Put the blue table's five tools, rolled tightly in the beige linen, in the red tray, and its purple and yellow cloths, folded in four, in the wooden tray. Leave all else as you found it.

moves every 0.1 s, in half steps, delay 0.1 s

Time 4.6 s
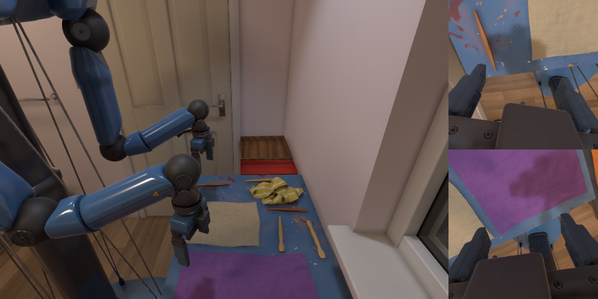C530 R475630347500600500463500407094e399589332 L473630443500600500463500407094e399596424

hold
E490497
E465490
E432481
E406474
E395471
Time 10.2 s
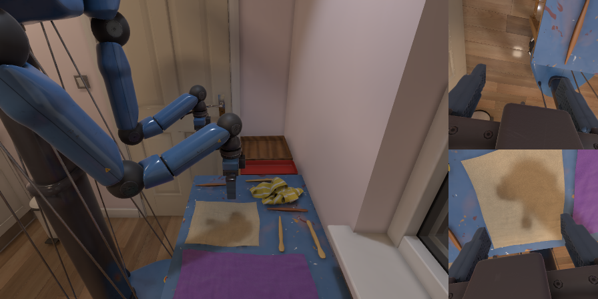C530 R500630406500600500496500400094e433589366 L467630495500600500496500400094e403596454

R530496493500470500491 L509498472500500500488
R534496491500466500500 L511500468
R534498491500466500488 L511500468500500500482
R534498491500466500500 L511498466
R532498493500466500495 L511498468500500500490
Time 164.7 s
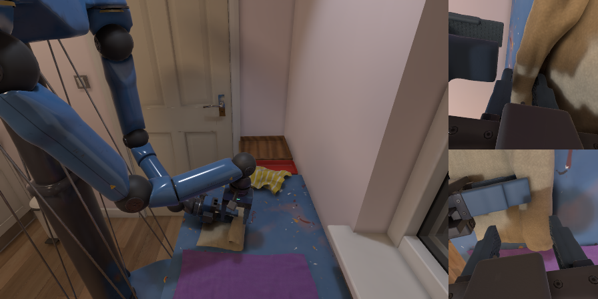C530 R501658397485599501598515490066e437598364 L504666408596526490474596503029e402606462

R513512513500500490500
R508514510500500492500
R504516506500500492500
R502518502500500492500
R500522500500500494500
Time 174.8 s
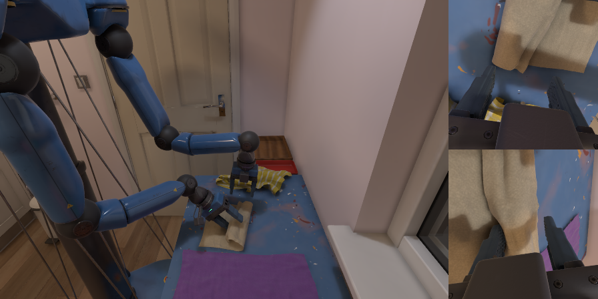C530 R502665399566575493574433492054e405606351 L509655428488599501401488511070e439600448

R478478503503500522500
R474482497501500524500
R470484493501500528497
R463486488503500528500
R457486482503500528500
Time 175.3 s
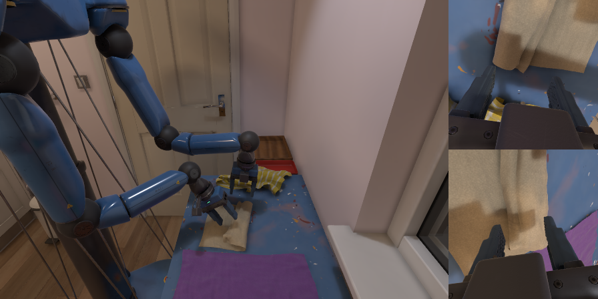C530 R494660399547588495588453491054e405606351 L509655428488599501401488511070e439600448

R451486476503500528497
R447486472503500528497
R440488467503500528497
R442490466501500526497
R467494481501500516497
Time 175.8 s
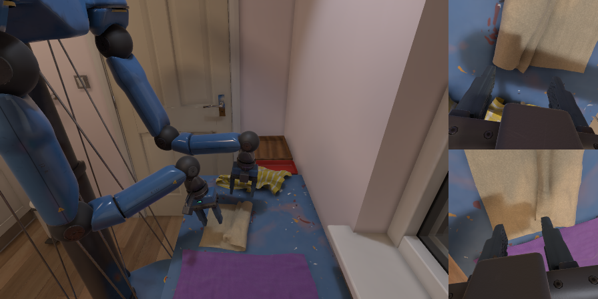C530 R478656390519598498598480490045e400606347 L509655428488599501401488511070e439600448

R490500494500500504497
R500500500500500500496
hold
R502502500 L494500500500500498497
R500508500500500504500 L474504501499500488500
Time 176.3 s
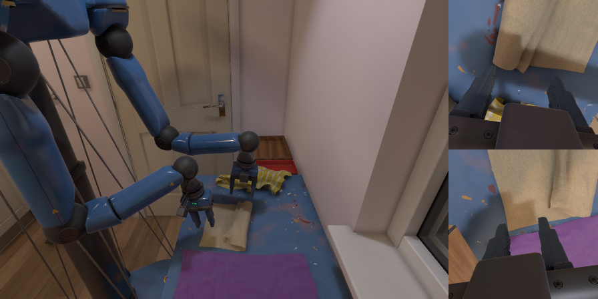C530 R477656389517598499598483490040e400606347 L509655428488599501401488511070e438600448

R498514500500502506497 L454508502497500480500
R494516500500502508500 L448510502497502476500
R494516500500500508497 L452510500497502478497
R498516500500500506500 L452514498
R498516500500500506497 L454516498500500500497
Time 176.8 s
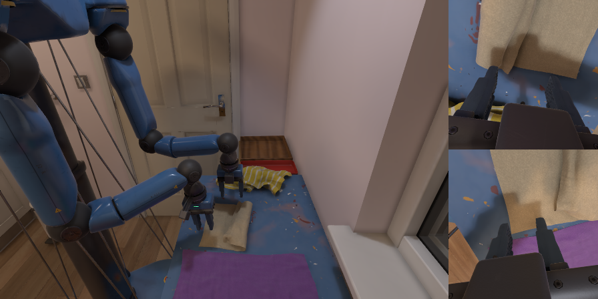C530 R476660389511599499599489489034e402606348 L497657428506600499401506511064e416606453

R498516500500500508500 L456520496500500504500
R498518500500500508496 L458522494500500506497
R498516500500500508500 L458522492500500506500
R496516500502500508500 L458524490500500504497
R496516500502502506500 L459526488500500504500
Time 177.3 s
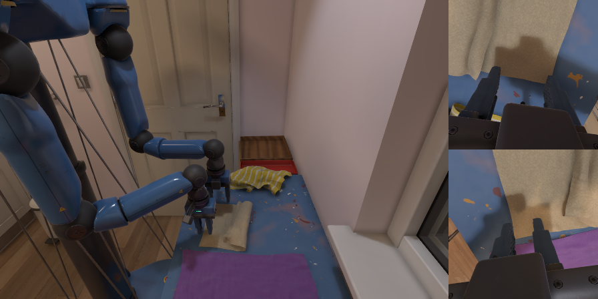C530 R475665389504600499599496489027e404606350 L485663426503600500401503511055e408606456

R498514500500502506500 L465526487500500506497
L482514493
R500502500500500502497 L496504498500500500497
hold
L500500500500500500497
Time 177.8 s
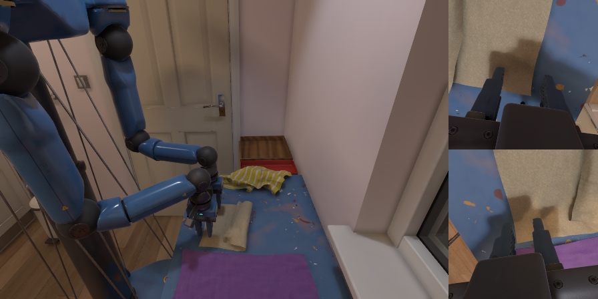C530 R475667389500600500599500488027e405606350 L479668425500600500401500511049e406606457

hold
L500498500500500500497
hold
L500500500500500500497
hold
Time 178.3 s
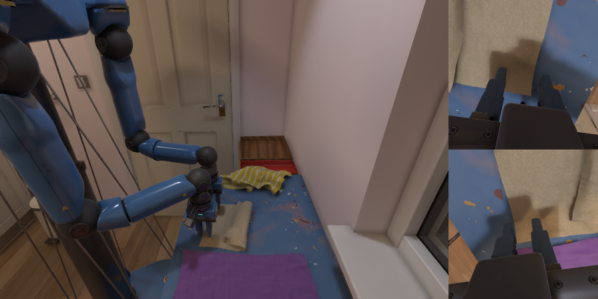C530 R475667389500600500599500488024e405606350 L479667425500600500401500511040e406606457

L500500500500500500497
hold
L500498500500500500497
hold
L500500500500500500497
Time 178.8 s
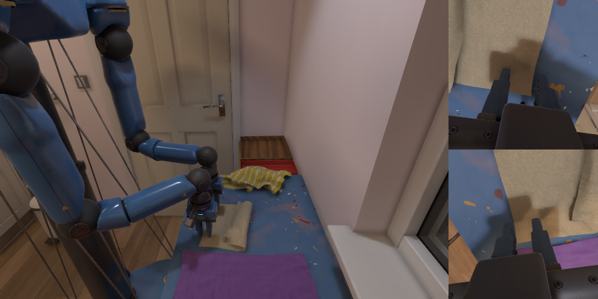C530 R475667389500600500599500488024e405606350 L479667425500600500401500511034e406606457

hold
L500500500500500500497
hold
L498500500500500500496
R500504500 L500504500
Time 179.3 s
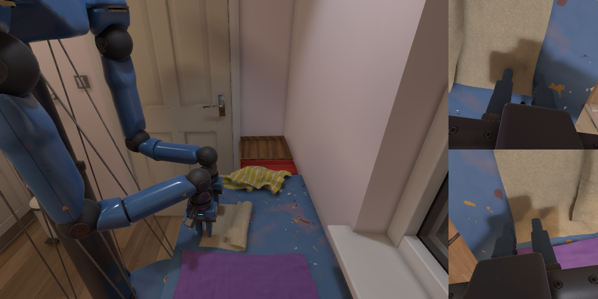C530 R475667389500600500599500488024e405606350 L479668425500600500401500511024e406606457

R502510500 L500510500
R502512500 L502512500
R502512500 L502512500
R502512500 L502512500
R502510500 L500510500
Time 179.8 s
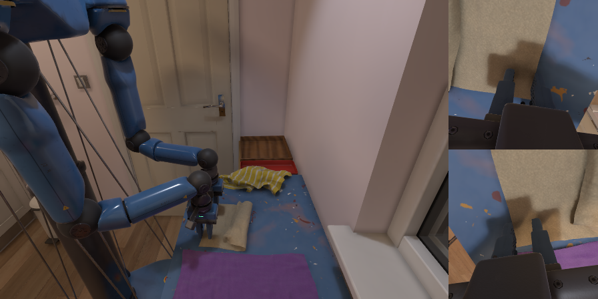C530 R475670389500600500599500488024e406606351 L479670425500600500401500511024e406606457

R500508500 L500508500
R500508500 L500508500
R500508500 L500508500
R500508500 L500506500
L500506500
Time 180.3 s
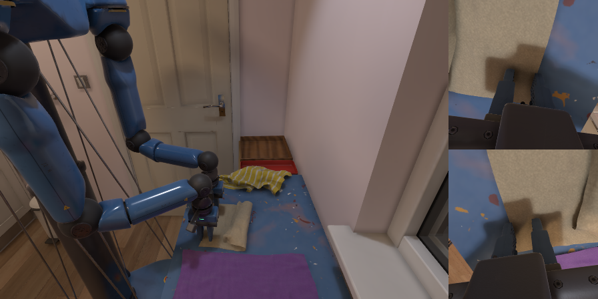C530 R475673389500600500599500488024e406606351 L479673425500600500401500511024e407606457

R500504500 L500504500500500500497
L500506500500500500509
R500504500500498500496 L500506500500500500504
hold
R502504500500500500493 L502506500500500500504
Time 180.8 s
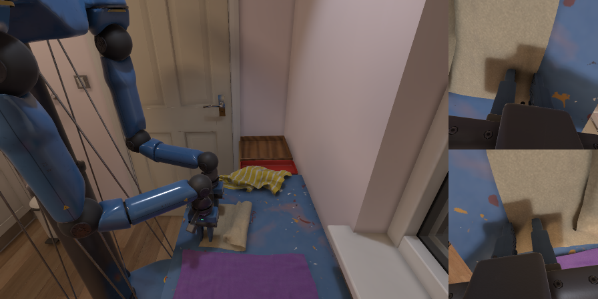C530 R475673389500600500599500489024e406606351 L480673425500600500401500511023e407606457

R504504500 L504506500500500500504
R506504500 L506506500500500500504
R508504498500500500494 L506506500
R508504498 L508506500500500500497
R508504498500500500497 L508506500
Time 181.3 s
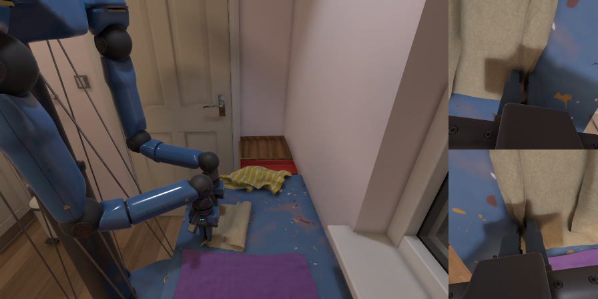C530 R476673389500600500599500489011e407606351 L481673424500600500401500511008e408606456

R508504500 L508506500500500500497
R506504500500500500497
R506504498 L504506500500500500505
R504504498500500500505
hold
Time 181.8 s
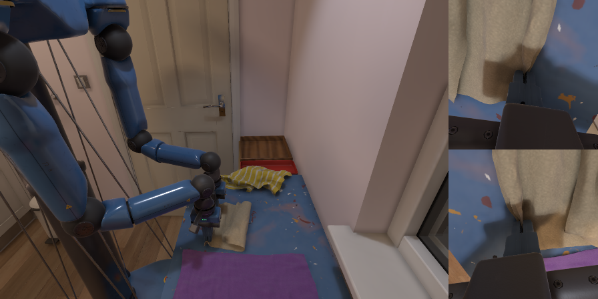C530 R478673389500600500599500489002e408606352 L482673424500600500401500511003e409606456

L500506502500500500497
R500504500500500500497
hold
L500506502500500502504
R500504500498500500504 L500506500500500502504
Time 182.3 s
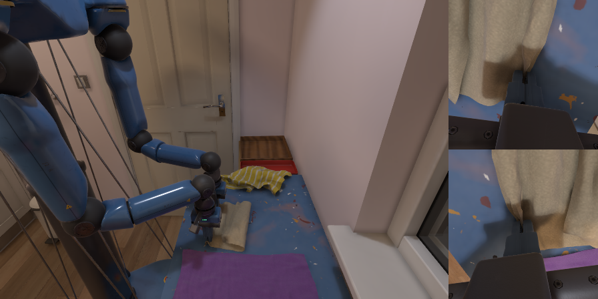C530 R478673389500600500599500489004e408606352 L482673424500600500401500511002e409606456

R500504500498500500504
R500504500500500500504
L500506502500500500500
hold
hold
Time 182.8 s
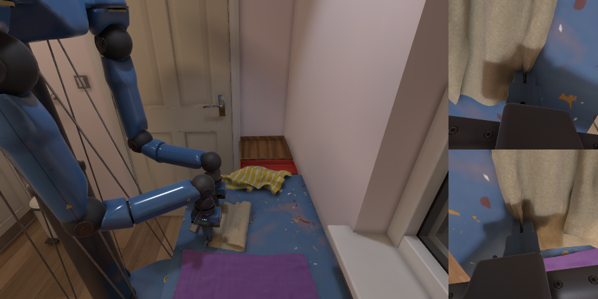C530 R478673389500600500599500489002e408606352 L482673424500600500401500511002e409606456

hold
hold
hold
hold
R502492498 L502492500
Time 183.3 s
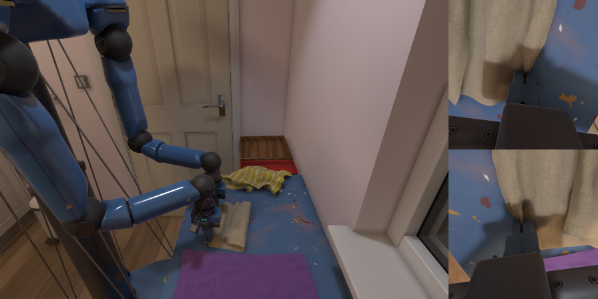C530 R478673389500600500599500489002e408606352 L482673424500600500401500511002e409606456

R504480498 L504478500
R506474500 L506470500
R506472500 L508468500
R506474500 L510468498
R510476500 L512470497
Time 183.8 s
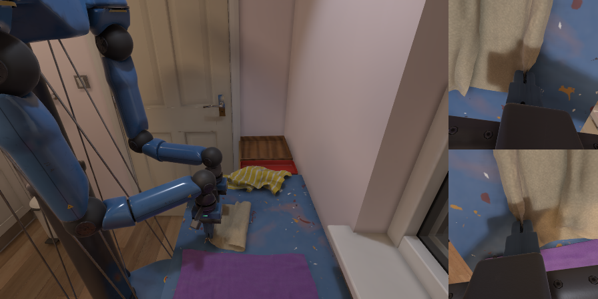C530 R479667389500600500599500489002e409606352 L484666424500600500401500511002e410606455

R514474497 L516470497
R518472497500502500500 L520468497500502500500
R522474497 L524468497
R524476495 L528470495
R524480495500502500500 L532476495
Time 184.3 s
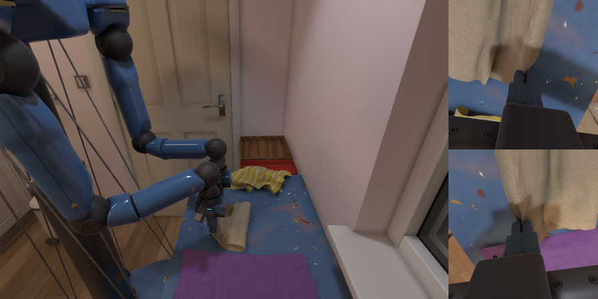C530 R485659388500600500599500488002e413605354 L490657423500600500401500512002e416606453

R526484495 L532482495500502500500
R528490493500502504500 L534488495500504502500
R530494493500502506500 L534494495502504506500
R530498495500504506500 L534498495502502506500
R532498495500504506500 L536498494500502506500
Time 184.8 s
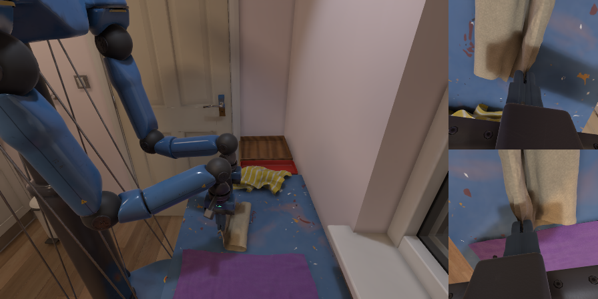C530 R492657387497600501599503486002e421604356 L498654421497600501401497514002e427604449

R532498493500502504500 L536498494500502506500
R532500493500502504500 L534498495500502506500
R530502495500502508500 L532502495502504506500
R530506495500502510500 L532508495502502508500
R530512495502502510500 L532514495502502510500
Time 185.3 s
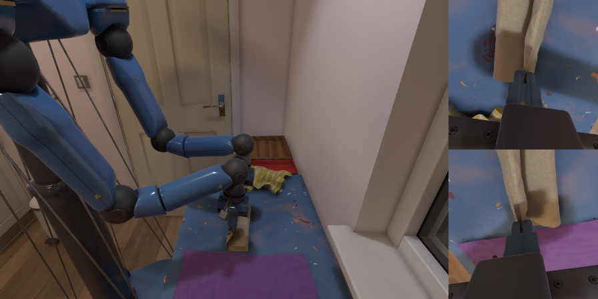C530 R501657385491600501598509484002e432601359 L508654420491600502402491517002e440599445

R530514495502502510500 L532520495502502510500
R528516495500502510500 L528522497500500510500
R524516495500502510500 L524522497500500510500
R520514495502502508500 L520520495502502506500
R518514495502502506500 L516520495502502506500
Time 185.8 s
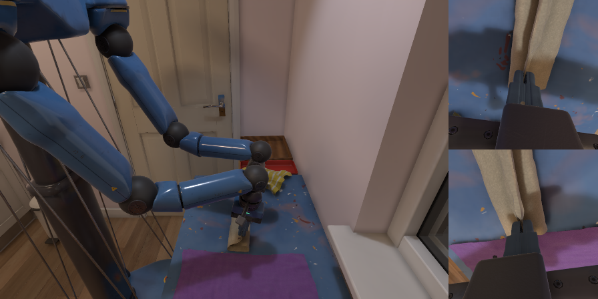C530 R509662384480598504596520482002e444595360 L516661418480598504404480518002e453593441

R514514497500500504500 L514522497500502506500
R512514497500500504500 L514522497500502504500
R512516497500502506500 L512522497502502504500
R508514498500502506500 L508520498502502506500
R506508498 L504512498
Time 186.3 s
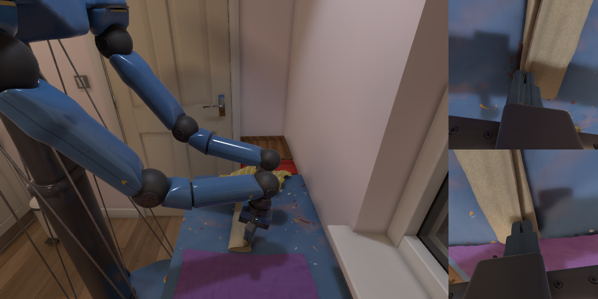C530 R512666383475597504595525481002e451591361 L520667418475597505405474519002e462585438

hold
hold
hold
hold
hold
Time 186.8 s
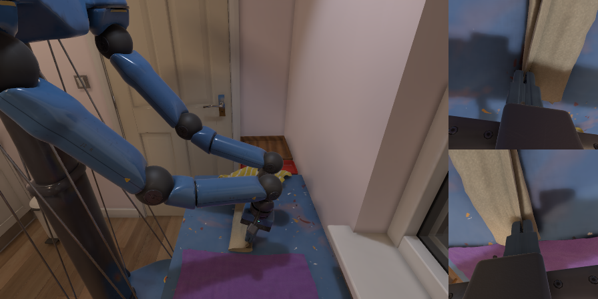C530 R512667383475597505595525481002e452591361 L520668417475597505405474519002e463585438

R514500497 L508502500500500498500
R526502495500500498500 L518502497498500496500
R524504495500500496500 L518502497498500496500
R516506497500500496500 L514502497500500496500
R508508498500500496500 L506506500
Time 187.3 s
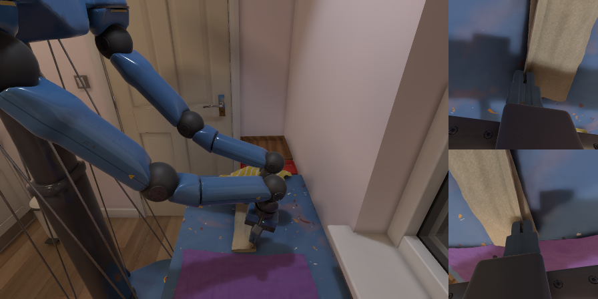C530 R517668382477597505595524481002e456588361 L523668417477597504405477519002e466582437

R502510500 L500508500
R498514500 L500510500
R500514500 L500512500
R502512500 L500512500
R500510500 L500510500
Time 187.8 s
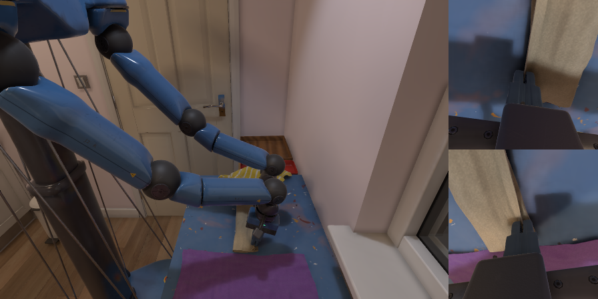C530 R518671382478597504596522481002e458586362 L524671417478597504405477519002e468580437

R496506500500500502500 L498504500
R494502500 L494500502500500502500
R492500500500500502500 L490500502500500504500
R488500503500500504500 L490500502
R486500503500500504500 L488500503502500502500
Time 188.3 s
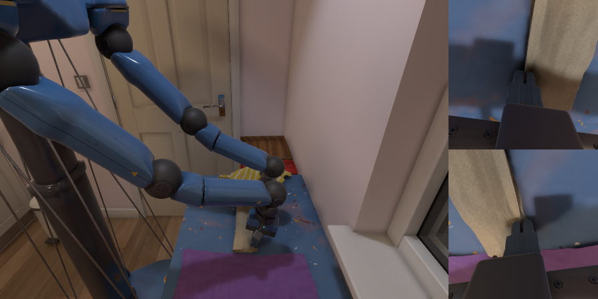C530 R516672382477597505595524481002e458586362 L522672417476597504405476519002e468580437

R486500503500500504500 L486500503502500504500
R490500500 L490500502
hold
hold
R500500500
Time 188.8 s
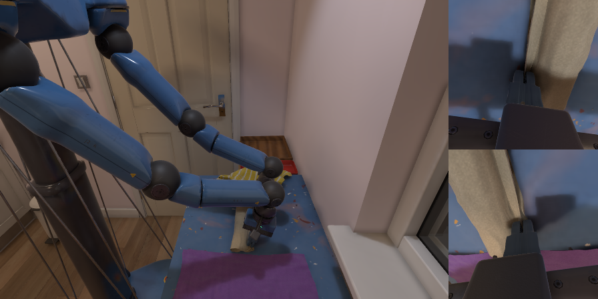C530 R514672382474597505595526481002e456587362 L520672417475597505405474519002e466581437

hold
hold
R500498500 L498498500
R500486500500500496500 L500488500500500496500
R500472500500500494500 L502476500498500494500
